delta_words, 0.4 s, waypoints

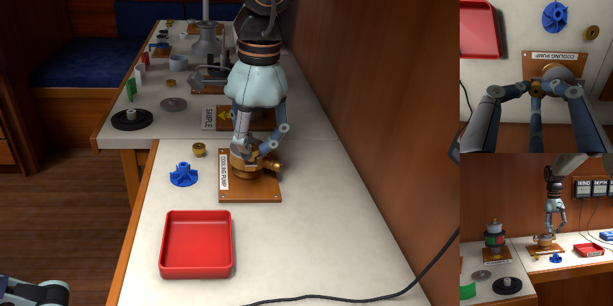R 44 316 483, -1 100 0, 44 1 90, 20, tips 0 -18 146, 15 9 146, -16 8 146. Camera 410, 1 56 83, 100 -2 0

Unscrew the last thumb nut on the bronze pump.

R left 1 up 1 away 1 ccw 50 close 15t500513494i485488490m516492491
